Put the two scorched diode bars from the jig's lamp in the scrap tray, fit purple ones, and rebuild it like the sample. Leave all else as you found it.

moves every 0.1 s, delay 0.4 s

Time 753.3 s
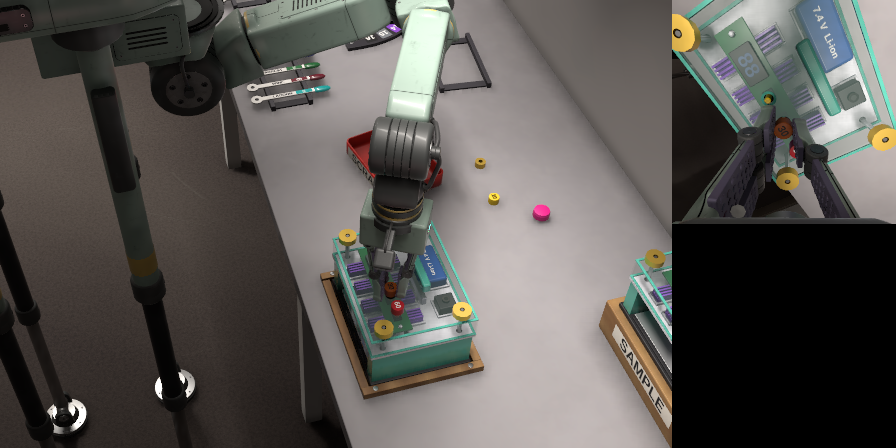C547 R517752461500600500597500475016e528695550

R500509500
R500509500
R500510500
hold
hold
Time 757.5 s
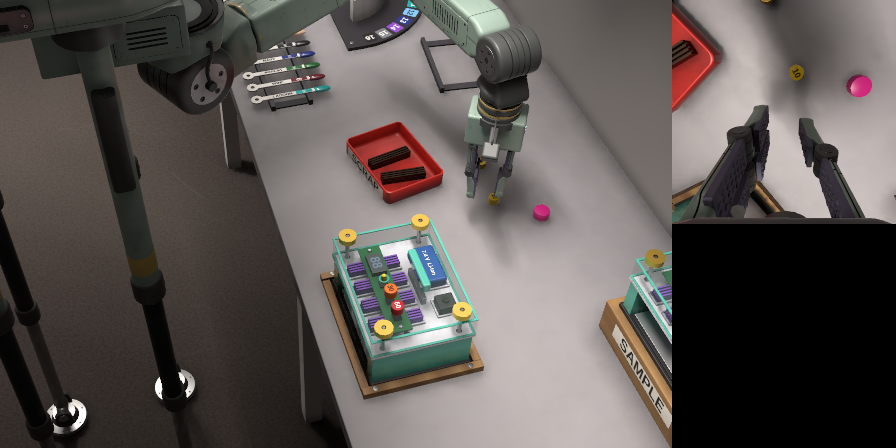C547 R559765523499600500597501475029e513711599

hold
hold
hold
R500506500
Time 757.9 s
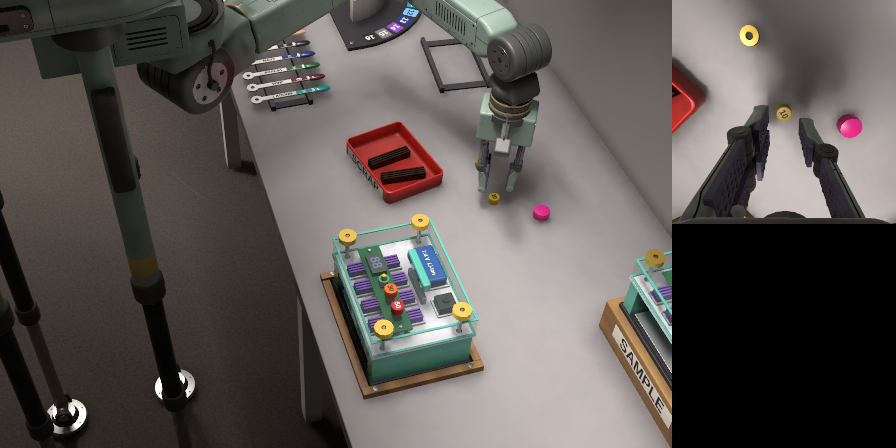C547 R564770530500600499597500475029e510715603

R500513500
R499518500
R500518500
R500514500
R500509500
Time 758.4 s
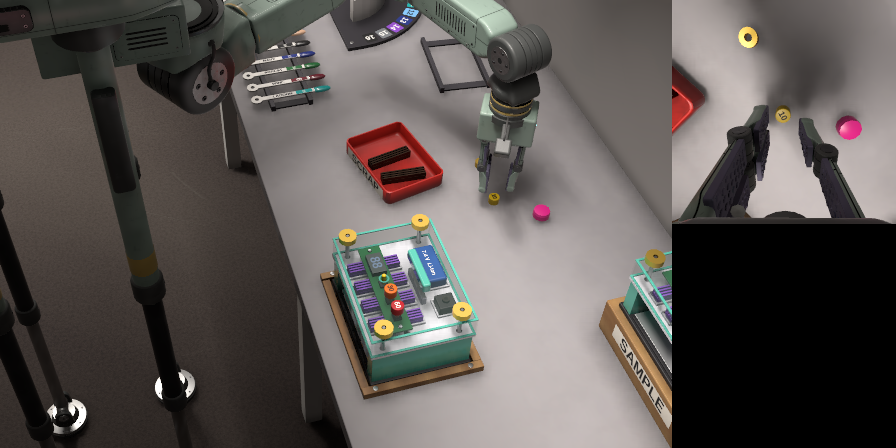C547 R564771531500600500597500475029e510715603

hold
hold
R500500500500500500481
hold
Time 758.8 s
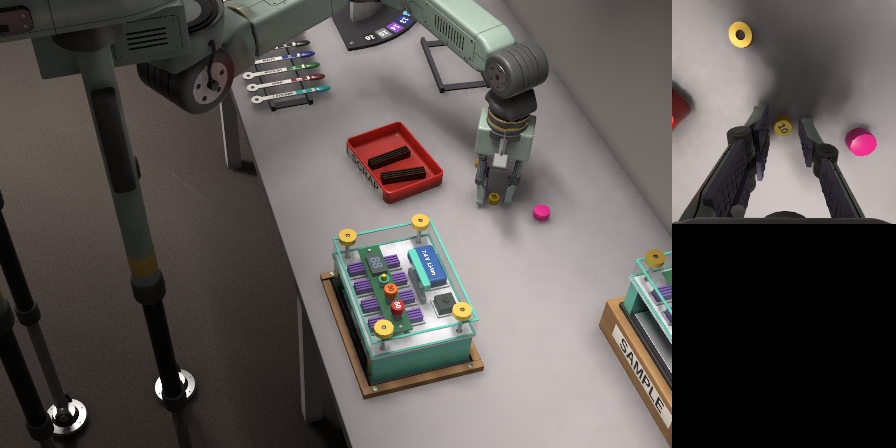C547 R564778531500600500597500475029e510719603

hold
hold
hold
hold
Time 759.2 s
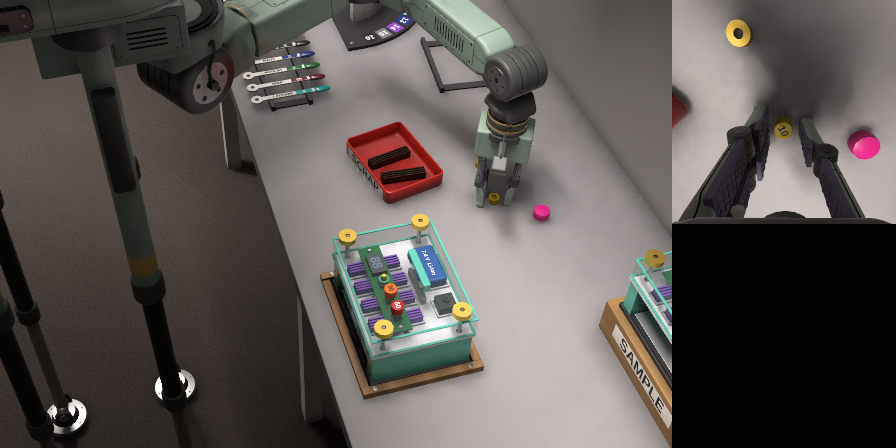C547 R564779531500600500597500475029e510719604

hold
hold
hold
hold
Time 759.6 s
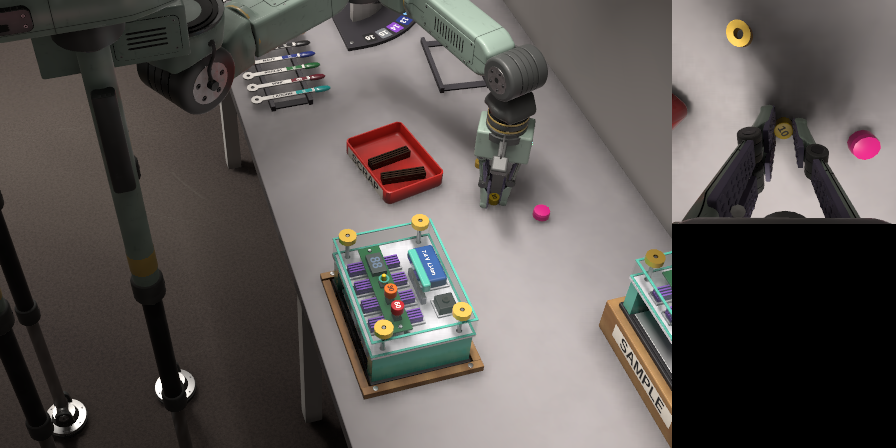C547 R564779531500600500597500475016e510719604

R500493500
R499484499
R496470495
R492460490
R486455481
